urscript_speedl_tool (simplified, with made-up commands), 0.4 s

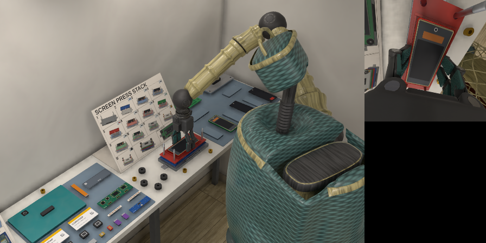R 18 1251 1533, 3 100 -6, 76 -6 -65, 71. Base. Camera 1306, 1 59 81, 100 -1 0

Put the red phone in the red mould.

speedl(in_tool([0.000, -0.006, 0.005, 0.04, 0.05, 0.00]), a=5)
rq_move(121)
set_base([0.000, 0.000, 0.000])
